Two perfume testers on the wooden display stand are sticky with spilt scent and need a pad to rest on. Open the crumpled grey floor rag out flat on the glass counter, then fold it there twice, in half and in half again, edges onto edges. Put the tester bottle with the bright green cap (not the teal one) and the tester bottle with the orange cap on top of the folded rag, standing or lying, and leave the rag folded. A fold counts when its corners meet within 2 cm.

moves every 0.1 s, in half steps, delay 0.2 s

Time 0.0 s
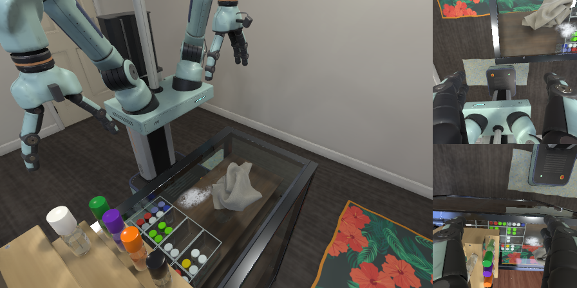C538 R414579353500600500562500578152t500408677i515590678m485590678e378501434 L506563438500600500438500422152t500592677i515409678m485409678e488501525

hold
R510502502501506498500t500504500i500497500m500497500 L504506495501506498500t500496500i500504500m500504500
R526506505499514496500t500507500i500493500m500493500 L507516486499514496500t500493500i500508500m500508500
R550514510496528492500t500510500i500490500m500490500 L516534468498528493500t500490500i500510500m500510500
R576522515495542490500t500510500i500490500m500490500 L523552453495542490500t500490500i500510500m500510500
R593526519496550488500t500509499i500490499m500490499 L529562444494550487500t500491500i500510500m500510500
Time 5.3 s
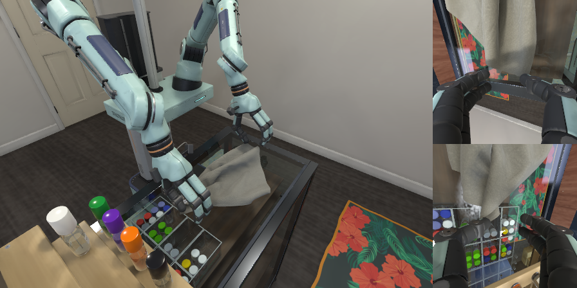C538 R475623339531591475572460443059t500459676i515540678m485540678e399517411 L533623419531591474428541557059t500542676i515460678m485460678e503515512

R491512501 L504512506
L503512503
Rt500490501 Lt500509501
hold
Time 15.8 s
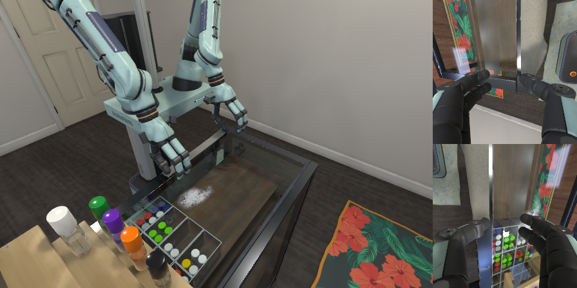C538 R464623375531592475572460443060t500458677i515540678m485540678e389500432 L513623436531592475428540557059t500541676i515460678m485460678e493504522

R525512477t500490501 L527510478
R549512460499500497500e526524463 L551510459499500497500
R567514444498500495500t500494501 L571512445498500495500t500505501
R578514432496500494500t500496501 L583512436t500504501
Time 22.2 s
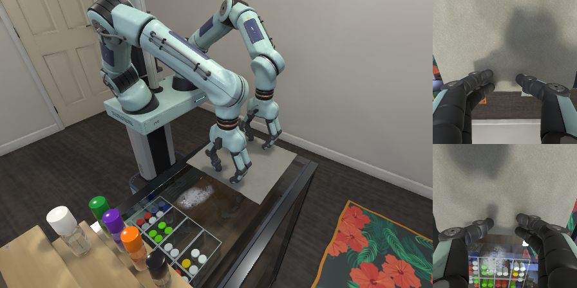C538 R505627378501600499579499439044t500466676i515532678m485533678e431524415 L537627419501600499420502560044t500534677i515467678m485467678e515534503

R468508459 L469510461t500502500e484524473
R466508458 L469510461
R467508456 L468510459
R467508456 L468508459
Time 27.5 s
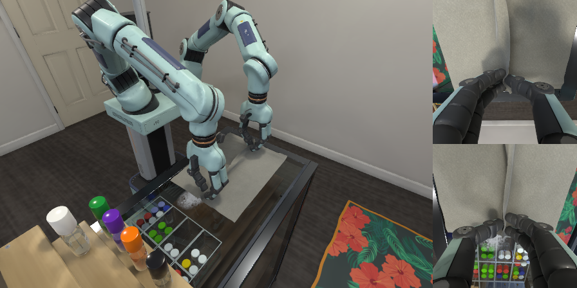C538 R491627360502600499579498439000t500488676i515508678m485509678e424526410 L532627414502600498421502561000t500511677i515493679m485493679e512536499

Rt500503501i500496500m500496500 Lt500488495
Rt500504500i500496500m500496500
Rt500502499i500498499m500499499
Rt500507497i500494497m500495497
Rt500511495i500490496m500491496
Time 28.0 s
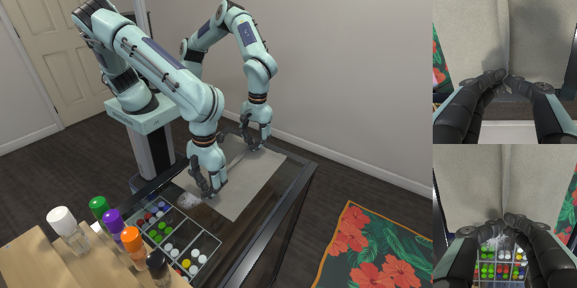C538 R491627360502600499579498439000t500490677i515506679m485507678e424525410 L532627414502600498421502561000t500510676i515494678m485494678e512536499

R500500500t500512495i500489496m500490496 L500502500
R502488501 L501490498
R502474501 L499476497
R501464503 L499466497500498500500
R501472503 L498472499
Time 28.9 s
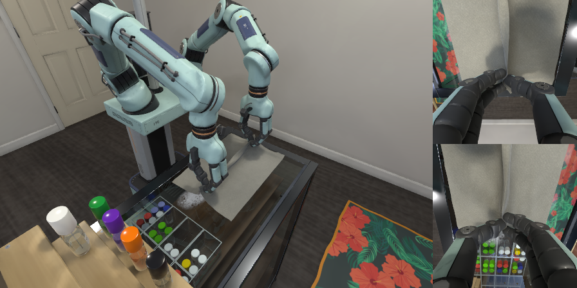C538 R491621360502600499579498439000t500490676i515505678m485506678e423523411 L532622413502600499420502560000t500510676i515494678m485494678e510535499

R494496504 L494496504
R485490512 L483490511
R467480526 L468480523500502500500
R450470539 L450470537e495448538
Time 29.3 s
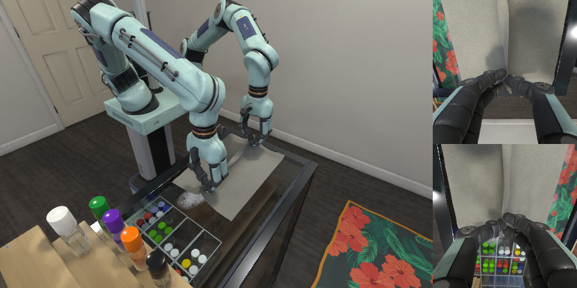C538 R491621360502600499579498439000t500490676i515505678m485506678e422522412 L531621414502600499420502560000t500510676i515494678m485494678e510533500

R435460549 L438460548
R430456553500502500500 L430456551
R427458554 L428458552
R424464556 L425462554502502501500
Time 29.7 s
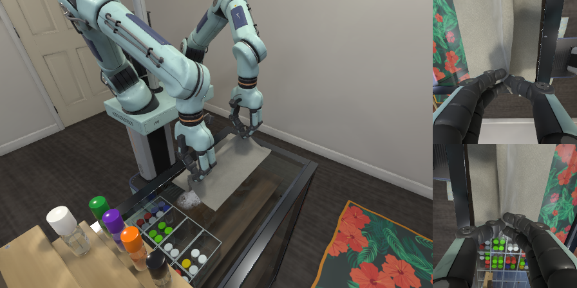C538 R480614369502600498579498439000t500490676i515505678m485506678e409510420 L520614422502600498421503561000t500510676i515494678m485494678e507520509

R421472559 L424472556
R418484562 L419484560
R413496564502502501500 L415494563
R410504567 L412502566500502500500
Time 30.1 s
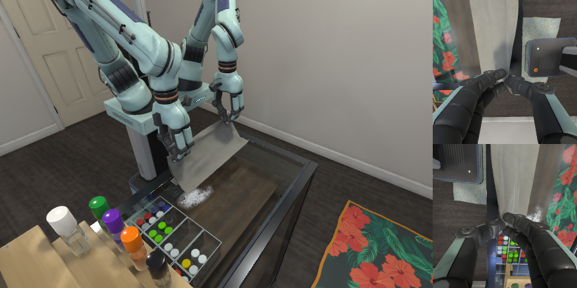C538 R463607381502600498579497439000t500490676i515505678m485506678e395500432 L504607433502600499421503561000t500510676i515494678m485494678e501509520

R415508565 L417508564
R421510559501502503500 L424512557
R448522538 L450522537
R483538511 L485536512501502503500e508508490
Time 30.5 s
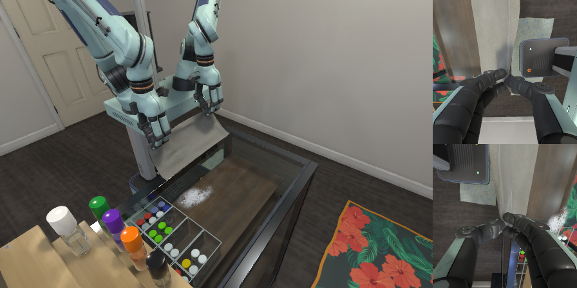C538 R445608395502600498578497438000t500490676i515505678m485506678e381494446 L485608447503600498422503562000t500510676i515494678m485494678e495501529

R519550483 L519550483e522524470
R545560465 L545560463
R557556455 L558556453
R563544449 L563546449
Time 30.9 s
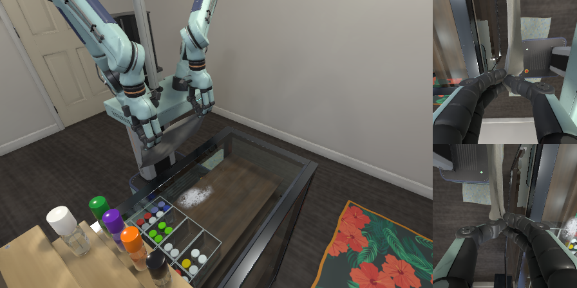C538 R443616396501600499578498437000t500490676i515505678m485506678e386497440 L484616448502600499422502563000t500510676i515494678m485494678e498505524

R565528449e548536439 L568530448
R564516453498504499500 L570518447498504499500
R558508457498508499500 L569508444497508497500
R555504467499512497500 L569504444493512495500
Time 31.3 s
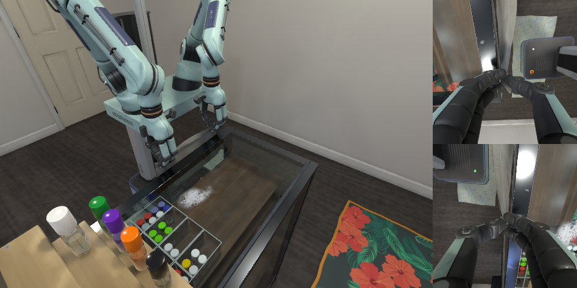C538 R456625386501600499578499437000t500490676i515505678m485506678e397504426 L498625437501600499422501563000t500510676i515494678m485494678e504514515

R548502473501516498500 L569502444493516495500
R545500476500518500500 L571500445494518494500
R543502475498520499500 L572502443492518493500
R543502475498520499500 L570502442491518495500
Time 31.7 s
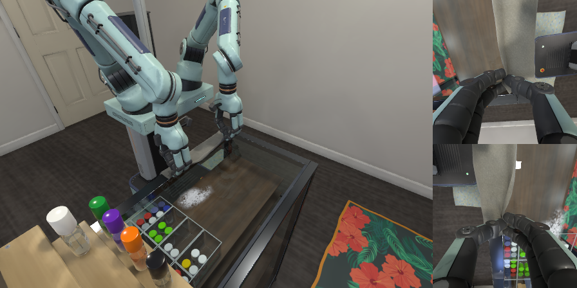C538 R467626379501600499571499429000t500490676i515505678m485506678e405509421 L513626425503600496429505570000t500510676i515494678m485494678e508522508

R542500477498518499500 L569502444491518495500
R544502478498518499500 L570500442492520493500
R544502478498518499500 L572502443494520494500
R545502476500518500500 L570502442493518495500
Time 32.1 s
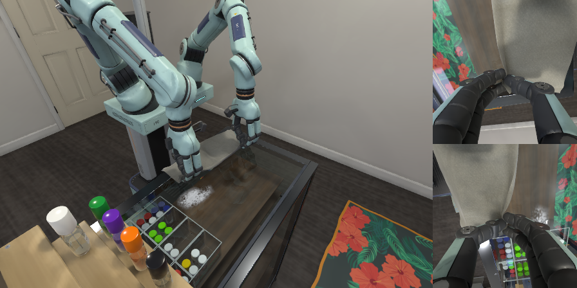C538 R477626373501600498560498420000t500490676i515505678m485506678e413513418 L528626412506599490440512579000t500510676i515494678m485494678e512531502

R543500475500518500500 L569502446491518495500
R541502476498518499500 L566502447492518493500
R534500483499514497500 L554500456494514494500
R526500488501510498500 L538502467495510496500
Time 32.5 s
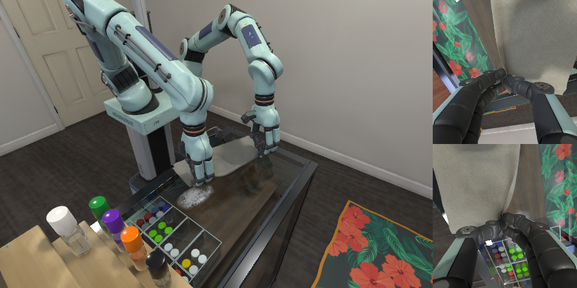C538 R486627368500600498549498413000t500490676i515505679m485506678e421518415 L543627400508598484452517586000t500510676i515494678m485494678e515545495

R514500492500506500500 L523500483
R505500498 L509500493498502499500
hold
hold
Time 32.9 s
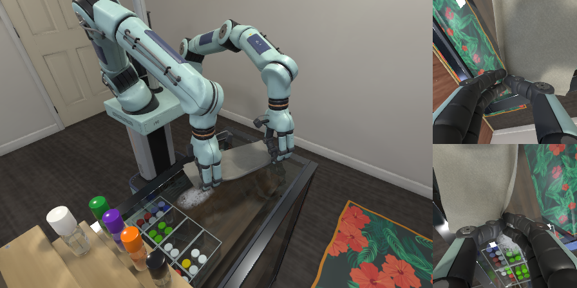C538 R491627366501600498543498410000t500491676i515505679m485506678e424520414 L550627394509598481458520588000t500510676i515494678m485494678e514553491

hold
Rt500508496i500493496m500494497 Lt500492496i500507497m500507497
Rt500496499i500507499m500507500 Lt500504499i500494499m500494499
Rt500482500i500521499m500521500 Lt500518500i500480500m500480500
Rt500477501i500525500m500525501 Lt500523501i500475500m500475500
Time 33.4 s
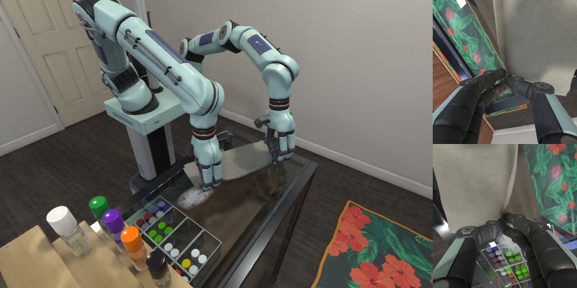C538 R491627366501600498543498410000t500490676i515505678m485506678e424520414 L550627394509598481458521588000t500510676i515494678m485494678e514553491

Rt500480501i500521501m500521501 Lt500522501
Rt500490500m500511500 Lt500517501
Rt500497500i500504500m500504500 Lt500513501
Lt500510501
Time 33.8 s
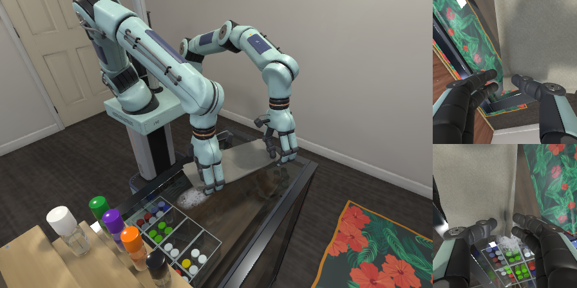C538 R490627366501600498543498410039t500468677i515529678m485530678e424520414 L550626394509598481458521588036t500529675i515471678m485471678e514552491

Lt500509502
Lt500507502
Lt500506502
Lt500505502
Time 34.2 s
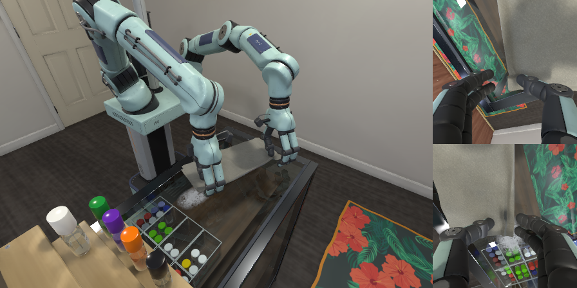C538 R490627366501600498543498410042t500467677i515531678m485532678e424520414 L550626394509598481458521588045t500536676i515469678m485468678e514553491

R501496498 L501506498498500499500t500504502
R501488496 L503498497t500503502
R505476491500502500500 L505484493495502496500
R509462488500504500500 L504466489493502495500t500501501
R514458490499512502500 L493456495494510494500t500497500
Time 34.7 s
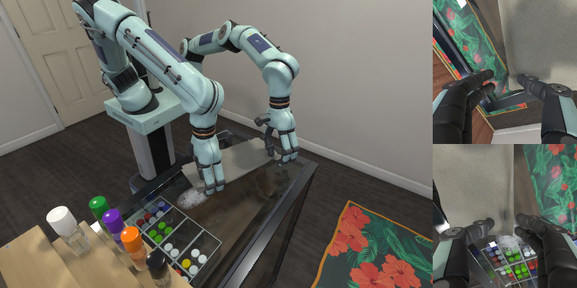C538 R491625365501600498543498410042t500467677i515531678m485532678e424520415 L550625394509598481458521588047t500538677i515469678m485468678e514552491

R519464494498524506500 L475464510498524493500t500495499
R526478503499538508500 L456476527505540491500t500495499e507440539
R533488510498552510500 L440486542510552491500
R534496512498562512500 L431494549514558490500
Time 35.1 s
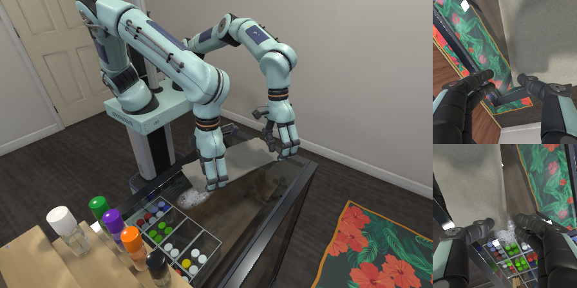C538 R494617363498600497531498405042t500467677i515531678m485532678e429520416 L547617394511597477471525592044t500535677i515468678m485468678e514542496

R535498515496564511500 L426496552517560489500
R535498515496562511500 L426498552517560489500
R535498515497562509500 L427496548514560490500
R536498517497562509500 L432498535514560492500
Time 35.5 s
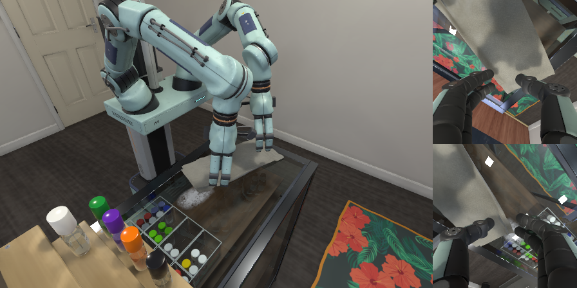C538 R501616366489599499486497401042t500467677i515531678m485532678e442525419 L532616405510598482514517598042t500533677i515469678m485468678e513529505

R537500522499560508500 L441500515511558493500
R538504529501556504500 L450504492506556496500
R539504533500554500500e524520504 L456504475503556499500
R536504535498554499500 L461504467502554501500
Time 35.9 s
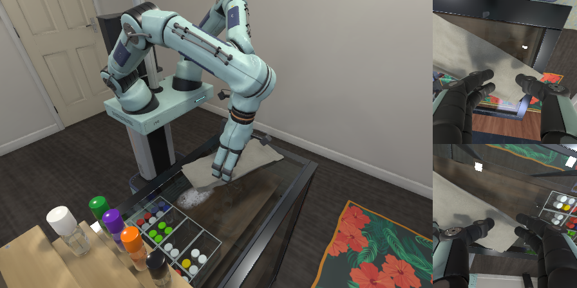C538 R509616370483599504444494417042t500467677i515531678m485532678e452532422 L519616411510598485555507583042t500533677i515469678m485468678e511526507

R535504534500552500500 L464504465502550501500
R532504529500542500500 L470502470500542500500
R522502521500530500500 L480502480500532500500
R512500513500518500500 L488500487499518502500
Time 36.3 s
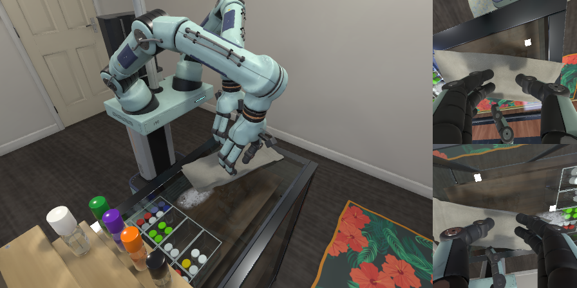C538 R517617378486599509417493444042t500467677i515531678m485532678e456535424 L510617404504599484583506556042t500533677i515468678m485468678e510531502

hold
L500500500498502499500
hold
L500498500500500500500
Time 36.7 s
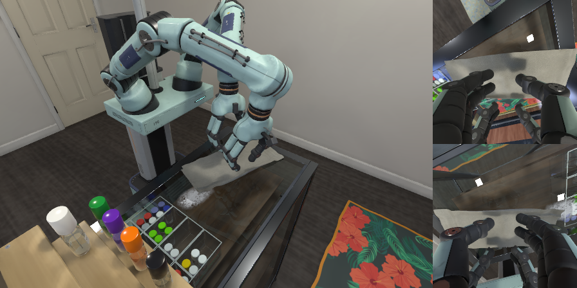C538 R519617380487599511411493454042t500467677i515531678m485532678e457535424 L508617401501599484589507546042t500533677i515469678m485468678e510532501

R500500500
hold
R499504502 L499504502500498500500
R499512504 L497512501
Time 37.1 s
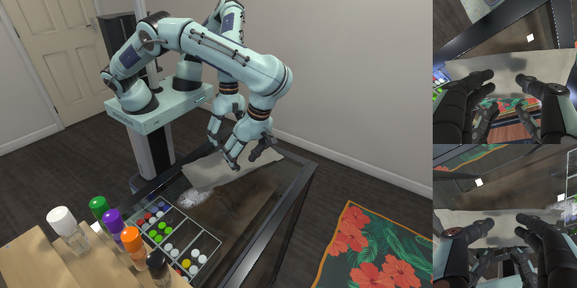C538 R519617380487599511412493454042t500467677i515531678m485532678e457535424 L508617401501599483589506546042t500533677i515469678m485468678e510532500

R497524508500496500500 L495524502500496500500
R495536509501494498500 L492538504500494500500
R495540509501494498500 L492542504500494500500
R495536507500494500500 L493536502500494500500e508514495
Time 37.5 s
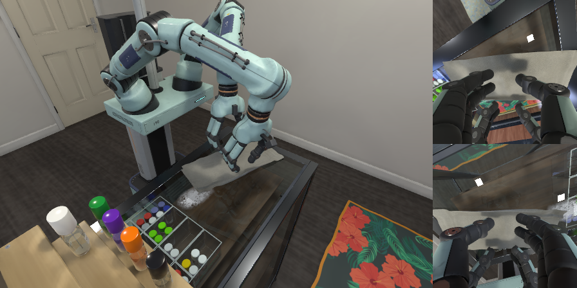C538 R519621381487599511412493452042t500467677i515531678m485532678e456535424 L507620402502599483588506548042t500533677i515469678m485468678e510533500

R498528506 L496526501
R499516502 L499516502
R498510499 L499510502
hold
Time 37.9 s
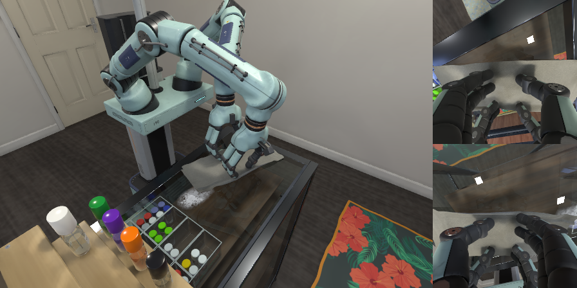C538 R518627382487599510414494449041t500468676i515531678m485532678e456535423 L506627402503599483586506551042t500532676i515469678m485468678e511535499

Rt500498501
hold
Rt500497501 Lt500501501
Rt500502501i500497500m500496500 Lt500498500i500503500m500503500
Rt500503501i500495500m500495500 Lt500496500i500505500m500505500
Rt500504501m500495500
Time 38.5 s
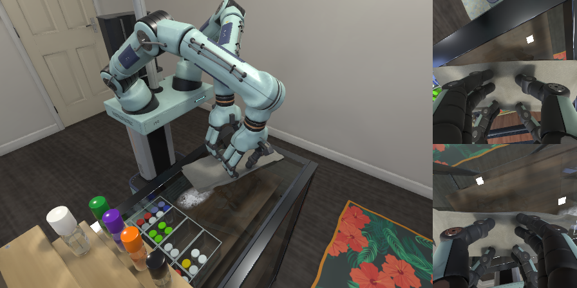C538 R518627382488599511414495450041t500468676i515531678m485532678e456535423 L506627402503599483586506551041t500532676i515468678m485468678e511535499

Rt500504500i500495500m500495500 Lt500496500i500505500m500505500
Rt500504500i500495500m500495500 Lt500496500i500504500m500505500
Rt500504500i500495500m500495500 Li500504500m500505500
Rt500504501i500495500m500495500 Lt500497501i500504500m500505500
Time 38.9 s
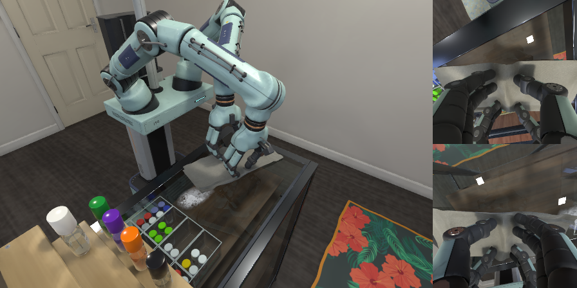C538 R518627382488599511414495449030t500473676i515526678m485526678e456535423 L506627402503599483586506551031t500528676i515474678m485474678e511535499

Rt500503501i500496500m500495500 Lt500497501i500504500m500505500
Rt500503501i500496501m500495500 Lt500497501i500504501m500505500
Rt500504500i500496500m500495500 Lt500496500i500504500m500505500
Rt500504500i500495500m500495500 Lt500496500i500504500m500505500
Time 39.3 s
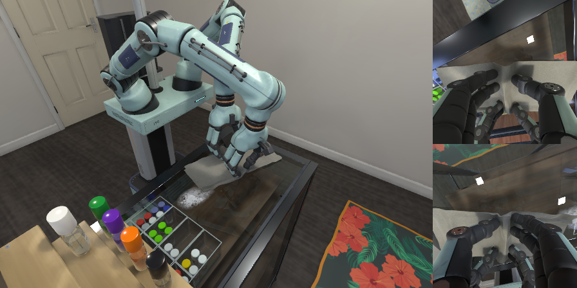C538 R518627382488599510414494450019t500479676i515521678m485520678e456535423 L506627402503599483586506551022t500523676i515478678m485480678e511535499

Rt500504500i500495500m500495500 Lt500496500i500504500m500505500
R498508499t500504501m500495500 Lt500497501i500504501m500505500
Rt500503501i500496501m500495500 Lt500497501i500503501m500505500
Rt500503501i500497501m500494500 Lt500496501i500503501m500505500
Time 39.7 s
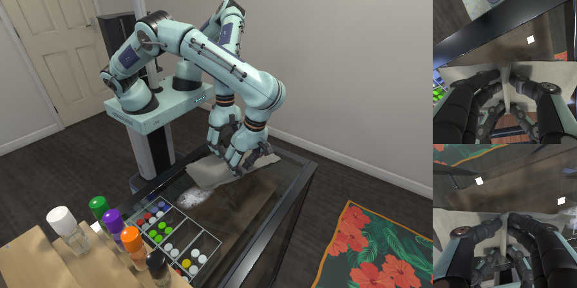C538 R518627382487599510414494450008t500484676i515515677m485514678e456535424 L506627402502599483586506551011t500518676i515483677m485486678e511535499

Rt500504501i500496501m500494500 Lt500496500i500504500m500505500
Rt500505500i500496500m500494499 Lt500495500i500504500m500505500
Rt500505500i500496500m500494499 Lt500495500i500504501m500505500
Rt500501500i500495500m500494499 Lt500495500i500503501m500506500
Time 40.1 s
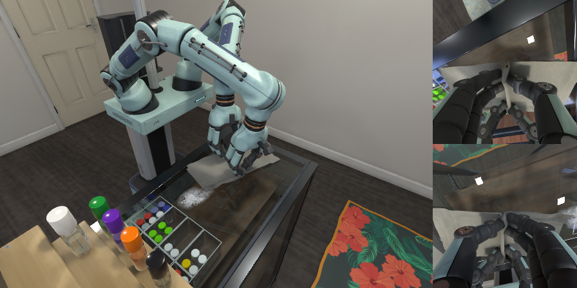C538 R518627382487599510414494450000t500489677i515511678m485509679e456535424 L506627402502599483586507551002t500513676i515488677m485491678e511535499

Rm500497499 Lt500499500i500503501
Ri500495500 Li500504500
Rt500506498i500498499m500494498 Lt500500499i500505500m500503498
Rt500511495i500495497m500491496 Li500505500
Rt500515494i500492496m500488495 L502510501t500495498i500501499m500506497
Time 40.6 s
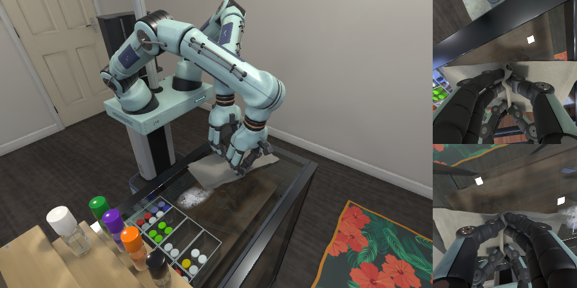C538 R518627382487599510414494450000t500489677i515507678m485508679e456535424 L506627402502599483586507551000t500513677i515492678m485493680e511535499

Rt500514494 Lt500490496i500503498m500509496
Lt500486494i500506496m500512495
R499502497 L500502500t500486494i500507497m500512495
R499488497 L500488500
R498476499 L500474500
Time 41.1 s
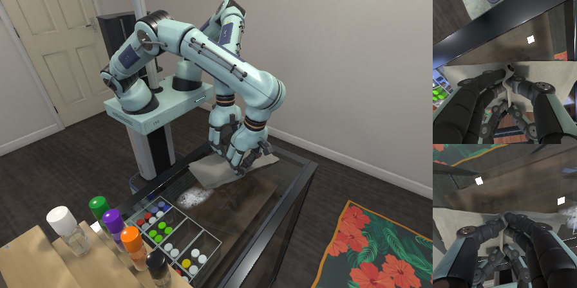C538 R518627382487599510414494450000t500490677i515508678m485507679e456535424 L506627402502599483586506551000t500512677i515493677m485494679e511535499

R497466501 L500466500
R499472502 L500472500
L500488500
R501498498
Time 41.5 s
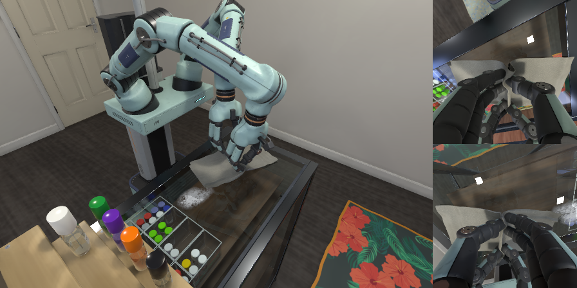C538 R517621382487599510414494450000t500490677i515508678m485507679e455533425 L506621402502599483586506551000t500512677i515493677m485494679e510533500

R500500500
hold
hold
R489492507500506500500 L493492508500506500500
R474484514500514500500 L485484518500514500500
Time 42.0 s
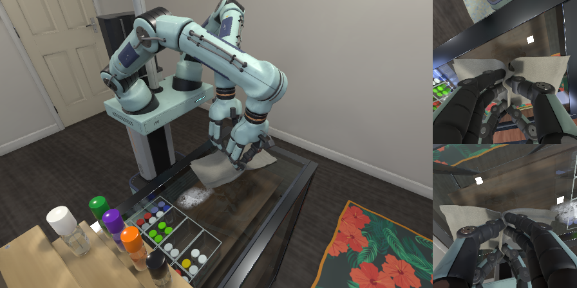C538 R518621382487599510414494450000t500490677i515508678m485507679e456533425 L506621402502599483586506551000t500512677i515493677m485494679e510533500

R452468525500526500500 L474470531500526500500
R435460534500536500500 L464458540500536500500
R424454538500544500500 L459452547500544500500
R420450543500546500500 L456452552500546500500
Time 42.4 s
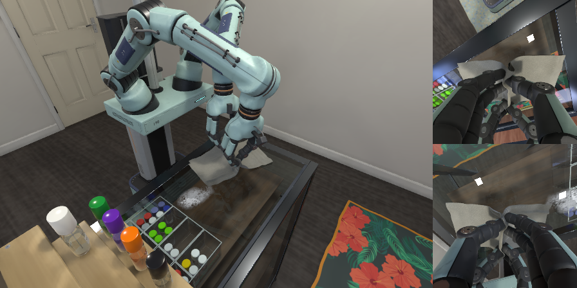C538 R511617386488599512408494462000t500490677i515508678m485507679e446521427 L502617406500599483592506538000t500512677i515493677m485494678e511527506

R418452545502546501500e411430527 L456454552500546500500
R417456546502546501500e409438529 L456458552502546501500
R414468550501546503500 L450470550502546501500
R410482554501546503500 L445482550502546501500
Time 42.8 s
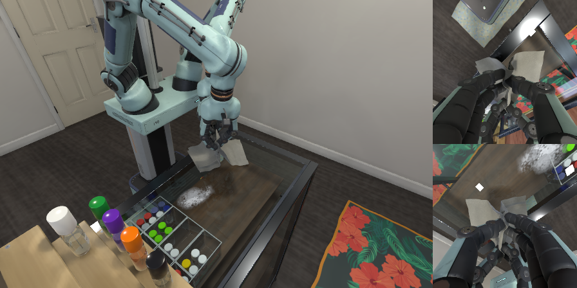C538 R493607395494599515400494495000t500490677i515508678m485507679e427506434 L493606417495598483600506505000t500512677i515493677m485494678e513519515

R405494561502548501500 L442494553502546501500
R404502565502548501500 L440504553501548503500
R404506565501546503500 L438506552501548503500
R409510563501544503500 L442510549500546500500e509498512
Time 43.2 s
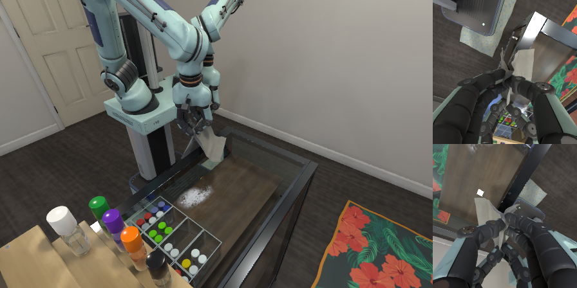C538 R474603408499599517405494530000t500491677i515508678m485507679e405496442 L481603428490599487595506471000t500512677i515493677m485495678e514515521

R430518547502540501500 L457518536500538500500
R456530527502532501500 L479532518502530501500
R496550499501518503500 L512550491502518501500
R530564475499508502500 L537566473502508501500
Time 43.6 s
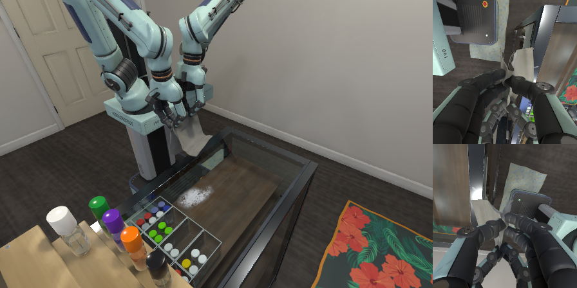C538 R457606419505599516418494557000t500491677i515508678m485507679e388493448 L470606437486599490582506443000t500512677i515493677m485495678e516516522

R551568459 L553568460
R558562453500500500500 L559562455
R561546450 L563546450
R567530446 L568530448498500499500
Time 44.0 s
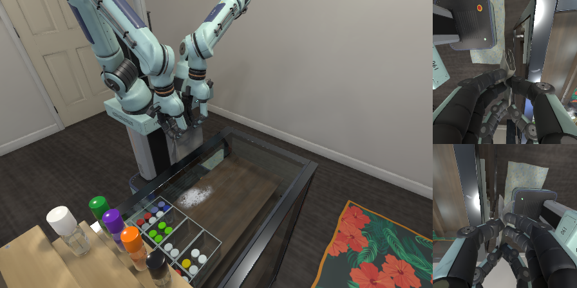C538 R464620414504599516422493562000t500491677i515508678m485507679e406497441 L478620431485599493578507438000t500512677i515493677m485494678e520525514

R572516441 L571516445496500499500
R573508439 L572510441494500498500
R571504439 L571504441494498498500
R569502438e555542467 L569502440492498497500
